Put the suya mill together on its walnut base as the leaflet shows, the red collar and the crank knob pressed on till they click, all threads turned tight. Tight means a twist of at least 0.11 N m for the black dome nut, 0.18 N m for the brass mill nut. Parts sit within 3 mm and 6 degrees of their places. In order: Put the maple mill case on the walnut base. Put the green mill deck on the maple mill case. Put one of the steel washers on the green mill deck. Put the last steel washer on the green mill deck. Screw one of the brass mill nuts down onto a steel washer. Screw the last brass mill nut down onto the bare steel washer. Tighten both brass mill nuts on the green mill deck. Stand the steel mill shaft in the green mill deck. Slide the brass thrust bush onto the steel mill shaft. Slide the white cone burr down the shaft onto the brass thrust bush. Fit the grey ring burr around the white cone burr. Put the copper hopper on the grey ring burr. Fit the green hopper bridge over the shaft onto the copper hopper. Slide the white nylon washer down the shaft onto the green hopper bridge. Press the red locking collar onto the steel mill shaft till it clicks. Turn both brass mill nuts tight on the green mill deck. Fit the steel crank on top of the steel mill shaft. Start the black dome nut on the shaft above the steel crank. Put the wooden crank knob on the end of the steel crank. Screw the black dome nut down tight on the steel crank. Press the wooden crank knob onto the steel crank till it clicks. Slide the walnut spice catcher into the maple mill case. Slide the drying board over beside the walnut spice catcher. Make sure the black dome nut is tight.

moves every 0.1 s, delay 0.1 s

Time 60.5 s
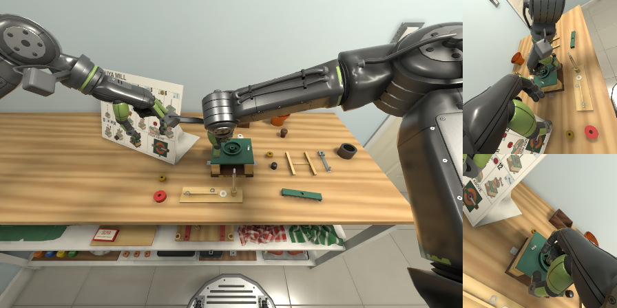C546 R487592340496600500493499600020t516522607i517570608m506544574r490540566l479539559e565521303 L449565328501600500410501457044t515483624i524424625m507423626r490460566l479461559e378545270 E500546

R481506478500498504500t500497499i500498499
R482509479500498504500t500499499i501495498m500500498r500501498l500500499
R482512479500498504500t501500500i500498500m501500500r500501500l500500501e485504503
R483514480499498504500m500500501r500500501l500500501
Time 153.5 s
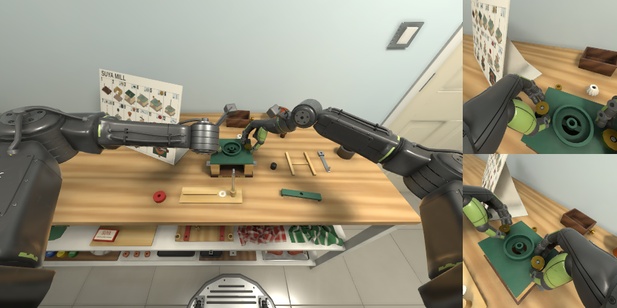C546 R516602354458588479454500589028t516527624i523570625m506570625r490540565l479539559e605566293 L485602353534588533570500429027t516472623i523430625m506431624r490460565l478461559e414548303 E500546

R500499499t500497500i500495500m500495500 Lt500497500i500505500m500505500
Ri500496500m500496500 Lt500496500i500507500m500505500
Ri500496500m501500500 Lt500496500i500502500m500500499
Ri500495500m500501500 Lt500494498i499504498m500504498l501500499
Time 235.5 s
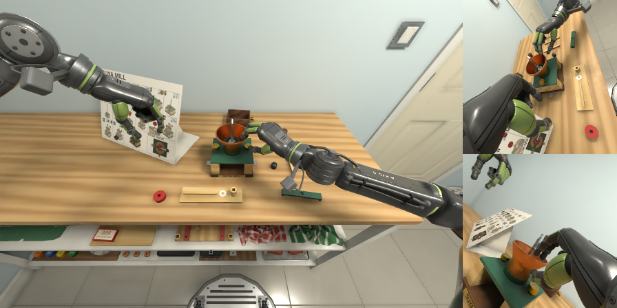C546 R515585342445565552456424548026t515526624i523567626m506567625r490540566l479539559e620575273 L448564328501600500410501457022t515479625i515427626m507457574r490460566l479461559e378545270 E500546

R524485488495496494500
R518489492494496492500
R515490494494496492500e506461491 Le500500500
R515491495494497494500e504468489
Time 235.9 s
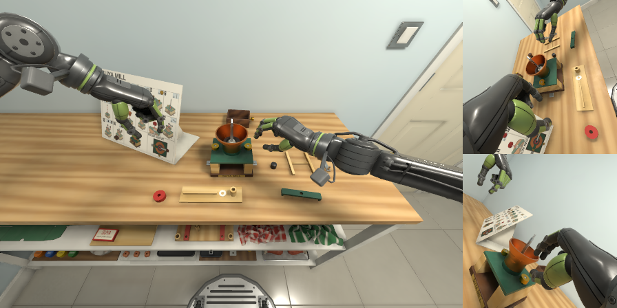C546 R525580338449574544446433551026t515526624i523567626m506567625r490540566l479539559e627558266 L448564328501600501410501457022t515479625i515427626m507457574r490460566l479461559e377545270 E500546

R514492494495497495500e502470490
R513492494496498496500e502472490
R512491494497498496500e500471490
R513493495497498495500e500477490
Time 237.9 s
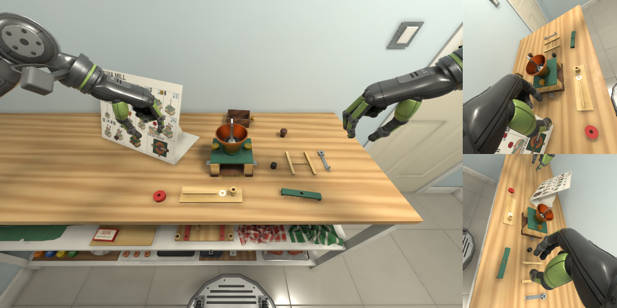C546 R573557318499600501410499543026t515526624i523567626m506567625r490540566l479539559e631537250 L448564328501600501410501457022t515479625i515427626m507457574r490460566l479461559e377544270 E500546

hold
hold
hold
R499499499
hold
R499499499
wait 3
R500499499500499499500
hold
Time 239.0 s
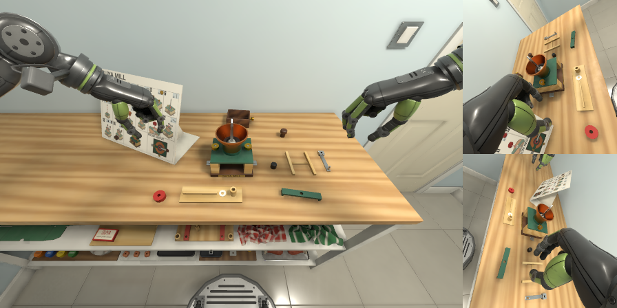C546 R573557318500600500410499543026t515526624i523567626m506567625r490540566l479539559e631537250 L448564328501600501410501457022t515479625i515427626m507457574r490460566l479461559e377544270 E500546

R499500499e500504504
R499500498499500500500e500505504
R500499498
hold
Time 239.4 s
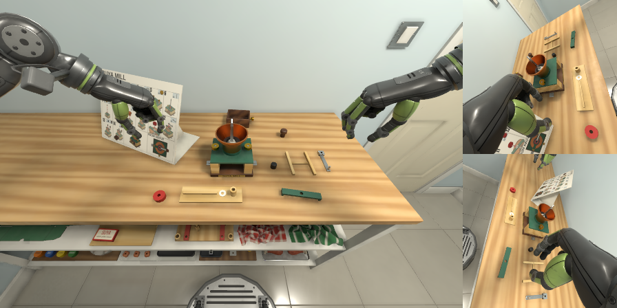C546 R573558318500600499409501542026t515526624i523567626m506567625r490540566l479539559e631538251 L448564328501600500410501457022t515479625i515427626m507457574r490460566l479461559e377544270 E500546

hold
hold
R498506499501492500500t500493500i500507500m500507500
R496514499501484500500
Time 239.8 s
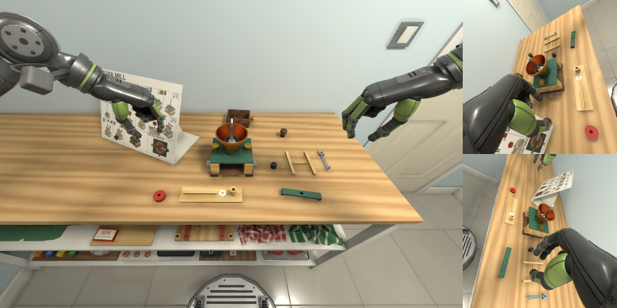C546 R573558318500600500409500541026t515526624i523567626m506567625r490540566l479539559e631538251 L448564328501600501410501457022t515479625i515427626m507457574r490460566l479461559e377544270 E500546

R494518500500479500500
R493520499500476500500
R493521499500474500500
R493522499500474500500
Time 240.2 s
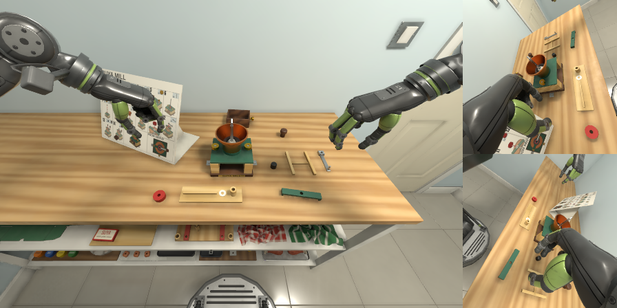C546 R571566318500600500400500508039t515520624i523574626m506574625r490540566l479539559e630538256 L448564328501600500410501457022t515479625i515427626m507457574r490460566l479461559e377544270 E500546

R493522499500474500500e492497519
R493521499500474500500
R493521499501475500500
R493522499501475500500
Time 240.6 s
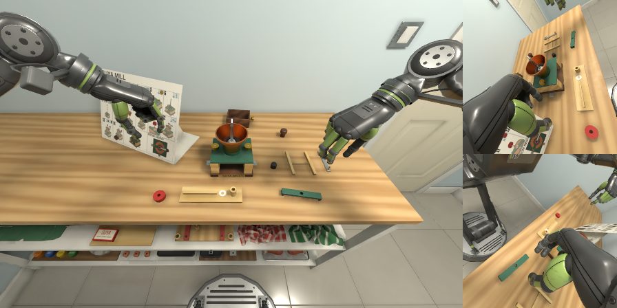C546 R568576318500600500405500469039t515520624i523574626m506574625r490540566l479539559e626537264 L448564328501600501410501457022t515479625i515427626m507457574r490460566l479461559e377544270 E500546

R493522499500474500500
R493521499500474500500e487499522
R494521499500474500500
R494521499501474500500
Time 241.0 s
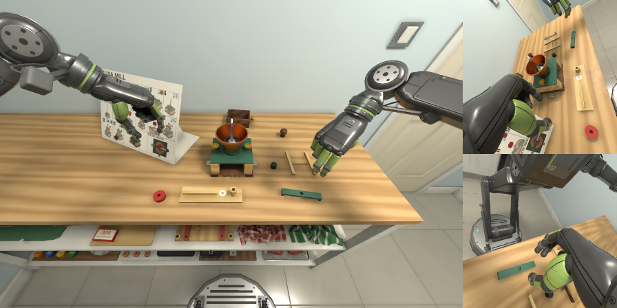C546 R565587318500600500424500435039t515520624i523574626m506574625r490540566l479539559e621539273 L448564328501600501410501457022t515479625i515427626m507457574r490460566l479461559e377544270 E500546

R493522499501475499500
R493521499500475499500
R495519499500475500500e484502519
R496516499500475500500
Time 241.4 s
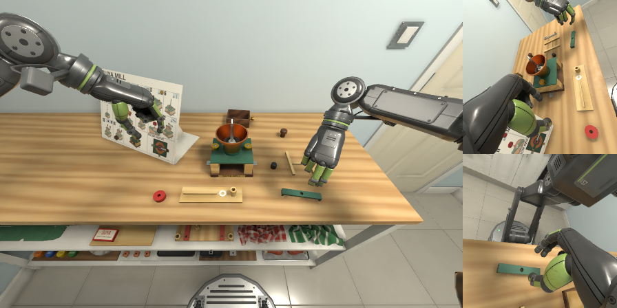C546 R562597318500600500455500411039t515520624i523574626m506574625r490540566l479539559e615541283 L448564328501600501410501457022t515479625i515427626m507457574r490460566l479461559e377544270 E500546

R496512499500478500500
R497511499500482500500
R497517499501490500500
R497523499
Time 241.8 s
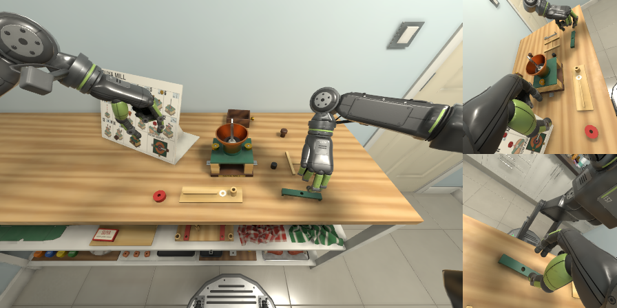C546 R560603318500600500485500401039t515520624i523574626m506574625r490540566l479539559e609542289 L448564328501600501410501457022t515479625i515427626m507457574r490460566l479461559e378544270 E500546

R499522499500500500500
R500517499
R500509499
hold
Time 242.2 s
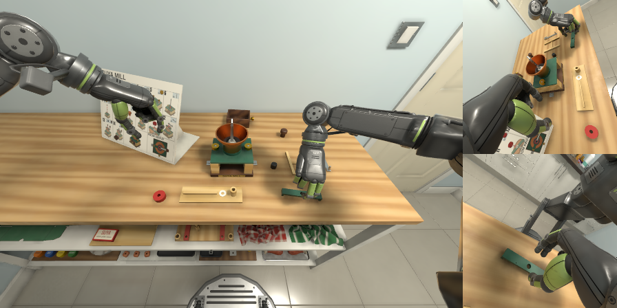C546 R559612318500600500485500401039t515520624i523574626m506574625r490540566l479539559e608547291 L448564328501600501410501457022t515479625i515427626m507457574r490460566l479461559e377544270 E500546

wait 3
R501499499
hold
R501499499
hold
hold
R500510499e497501503
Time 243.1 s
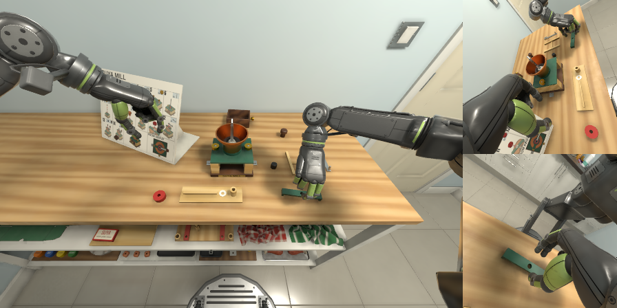C546 R560612318500600500485500401039t515520624i523574626m506574625r490540566l479539559e608547291 L448564328501600501410501457022t515479625i515427626m507457574r490460566l479461559e378544270 E500546

R500520500t500505500i500495500m500495500
R500520500t501505500i500497500m500498500
R500515499i500497500m500497500
R500508499500500500500t501506499i500496499m500497499
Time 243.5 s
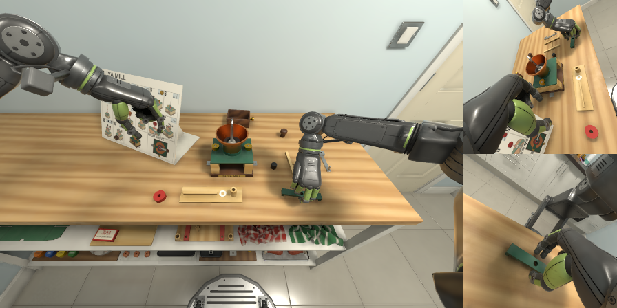C546 R560620318500600500485500401032t515524624i523571626m506571625r490540566l479539559e607549292 L448565328501600500410501457022t515479625i515427626m507457574r490460566l479461559e377544270 E500546

Rt500499500i500499500m501500500
Rt500506499i500496499m500497499r500500499l500500499
Rt499502501i500496501m500496501r500500501l500500501
Rr500500501l500500501
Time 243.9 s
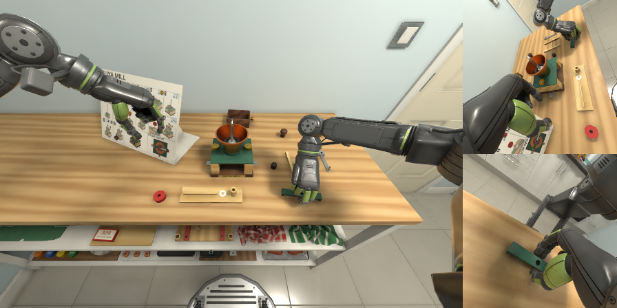C546 R559621318500600500485500401025t515528624i523567625m506568625r490540565l479539559e607551292 L448565328501600501410501457022t515479625i515427626m507457574r490460566l479461559e377544270 E500546

Rt500502500i500496500m500496500
Rt500504500i500493500m500494500
Rt500504500i500495500
Rt500501500i500498500m500500499
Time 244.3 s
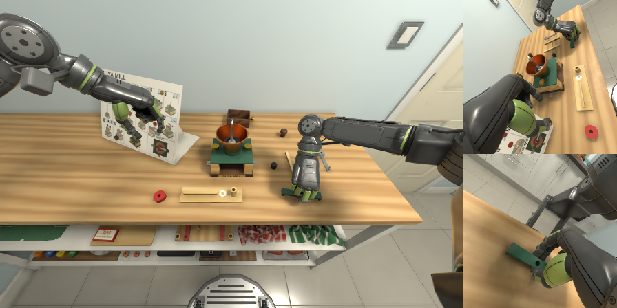C546 R559621318500600500485500401019t515528625i524562626m506563626r490540566l478539560e607551292 L448565328501600501410501457022t515479625i515427626m507457574r490460566l479461559e377544270 E500546

Rt501510497i499496498m500498498r500500498l501500499
Rt502517495i499493497m500494497r500500497l501500497
Rt502521493i498490496m499491497r500500497
Rr500500497l501500497
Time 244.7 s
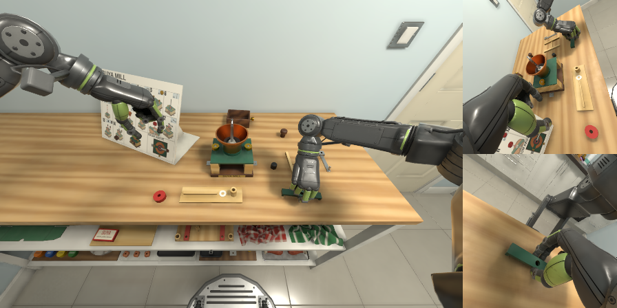C546 R559621318500600500485500401017t515530624i524562626m507563625r490540564l479539558e607551292 L448565328501600501410501457022t515479625i515427626m507457574r490460566l479461559e377544270 E500546

Ri498489496m499491496r500500497l501500497
Rr500500497
Rr500500497l500500498
R500496499m500491497r500500497l500500498
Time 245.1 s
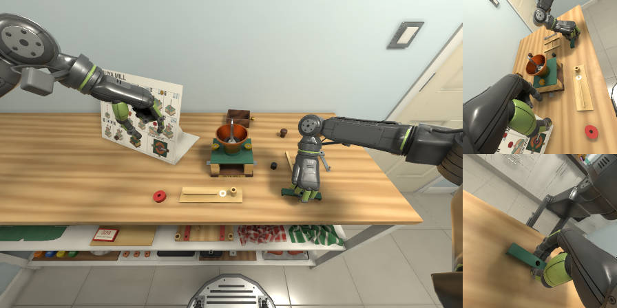C546 R559621318500600500485500401017t515530624i523562625m506562625r491540561l480539555e607551292 L448565328501600501410501457022t515479625i515427626m507457574r490460566l479461559e377544270 E500546

R500484499500501500500
R500471499500503500500r499501498l500501498
R497468500500510500500e504487495
R494471503500517500500e504486494
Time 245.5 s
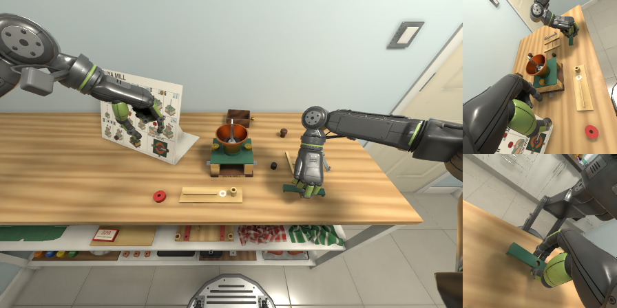C546 R559613318500600500481500402017t515530624i523562625m506562625r490540558l479540552e608548291 L448565328501600500410501457022t515479625i515427626m507457574r490460566l479461559e377544270 E500546

R491479505500521501500r500501499l500501499
R490485506500521501500
R488487508500521500500
R485487509500521500500t502520493r500502499l500501499
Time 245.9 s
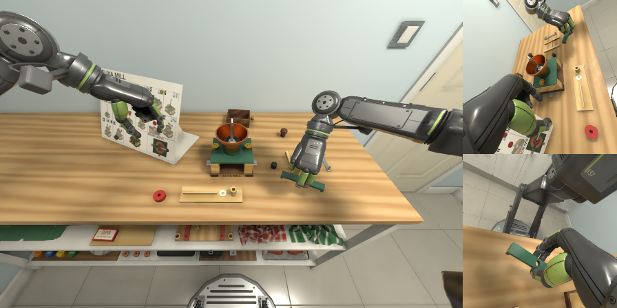C546 R555604321499600500452500412017t515530624i523562625m506562625r490541557l478541551e610544289 L448564328501600501410501457022t515479625i515427626m507457574r490460566l479461559e378544270 E500546

R484486509500521500500e499493500
R484485509500521500500e500491498
R484485509501521500500
R484486508501520500500
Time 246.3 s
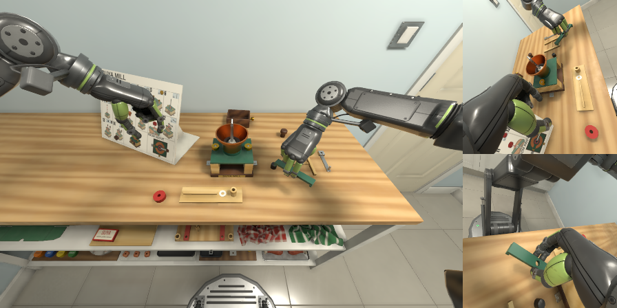C546 R548599325500600500426500432017t515530624i523562625m506562625r490543556l478542550e610541288 L448564328501600501410501457022t515479625i515427626m507457574r490460566l479461559e378544270 E500546

R485485508500520501500
R485485509500521501500
R485486509501521500500e499489498
R485486509501521500500
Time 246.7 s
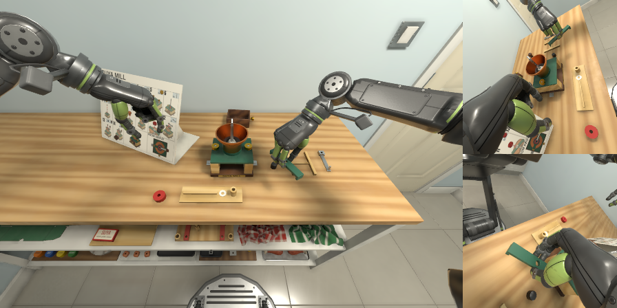C546 R541593330500600500409500459017t515530624i523562625m506562625r490543556l478542550e610539287 L448564328501600501410501457022t515479625i515427626m507457574r490460566l479461559e377544270 E500546

R484485509500521500500
R484485509500521500500
R484485509500521500500
R485486509501521501500e496485498
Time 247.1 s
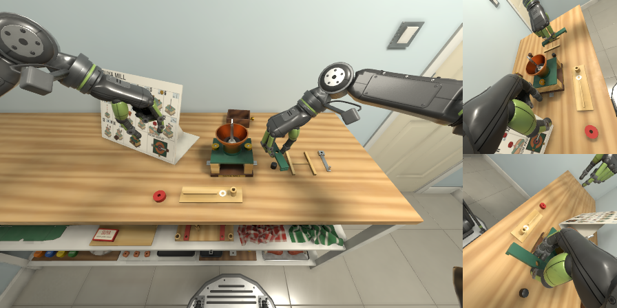C546 R534587334500600500401500490017t515530624i523562625m506562625r490543556l478542550e610534286 L448564328501600501410501457022t515479625i515427626m507457574r490460566l479461559e378544270 E500546

R485486508501520501500e494482498
R485485508500520500500
R484485509500521500500
R485485509501521500500
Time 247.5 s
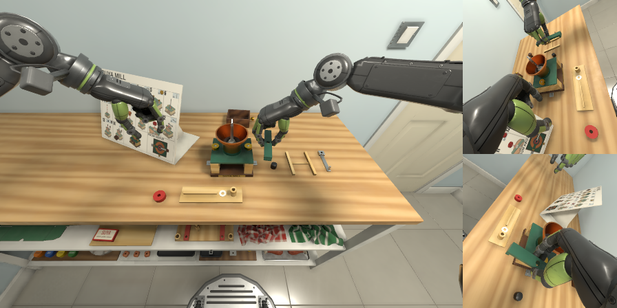C546 R527581339500600500402500521017t515530624i523562625m506562625r490543556l478542550e607527286 L448564328501600500410501457022t515479625i515427626m507457574r490460566l479461559e378544270 E500546

R485485509501521500500
R485485509500521500500e481472498
R485485509500521500500
R484484509500521500500
